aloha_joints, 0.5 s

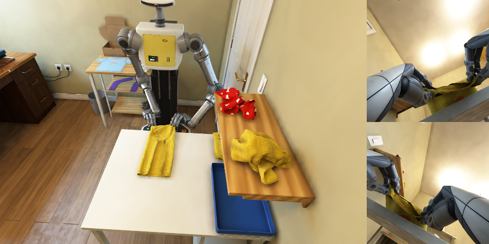R joints -21 -6 -31 87 -5 46 -11, 462 -10 804, 94 31 -17, 16 6 99, 0, tips 17 41 135, 26 53 135, 6 54 137, -11 51 132. L joints 3 33 -55 79 -132 -74 156, 460 123 815, 96 -29 -3, -3 1 -100, 0, tips 18 -49 132, 28 -62 137, 5 -59 136, -11 -52 131. Torso joints 750. Base. Camera 1436 205 1697, -76 -1 -65, -5 100 4
[0.047, 0.568, -0.959, 1.383, -2.296, -1.297, 2.724, 0.00, 0.018, -0.049, 0.132, 0.028, -0.062, 0.137, 0.005, -0.059, 0.136, -0.011, -0.052, 0.131, -0.370, -0.105, -0.539, 1.514, -0.090, 0.801, -0.188, 0.00, 0.017, 0.041, 0.135, 0.026, 0.053, 0.135, 0.006, 0.054, 0.137, -0.011, 0.051, 0.132, 0.750, 0.000, 0.000, 0.000]

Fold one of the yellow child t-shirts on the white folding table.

[0.047, 0.569, -0.960, 1.386, -2.295, -1.295, 2.721, 0.00, 0.022, -0.081, 0.114, 0.020, -0.035, 0.124, 0.005, -0.046, 0.129, -0.011, -0.052, 0.131, -0.372, -0.105, -0.540, 1.519, -0.091, 0.797, -0.188, 0.00, 0.022, 0.082, 0.113, 0.018, 0.030, 0.124, 0.005, 0.039, 0.128, -0.011, 0.052, 0.132, 0.804, 0.000, 0.000, 0.000]
